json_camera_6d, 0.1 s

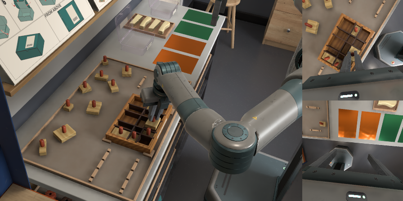R 301 -380 1506, -8 74 66, 40 -58 70, 128. L 10 59 1239, -16 55 82, 95 -14 28, 14. Base. Camera 953, 8 -74 -66
{"right": {"position": [0.301, -0.380, 1.506], "rotation": [-0.911, -0.324, 0.255, 0.405, -0.585, 0.703], "gripper": 0.128}, "left": {"position": [0.010, 0.059, 1.239], "rotation": [-0.268, -0.823, 0.500, 0.950, -0.140, 0.278], "gripper": 0.014}, "base": [0.000, 0.000, 0.000]}

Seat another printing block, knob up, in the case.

{"right": {"position": [0.301, -0.380, 1.506], "rotation": [-0.911, -0.325, 0.255, 0.405, -0.584, 0.703], "gripper": 0.128}, "left": {"position": [0.009, 0.067, 1.245], "rotation": [-0.268, -0.824, 0.500, 0.950, -0.140, 0.278], "gripper": 0.000}, "base": [0.000, 0.000, 0.000]}
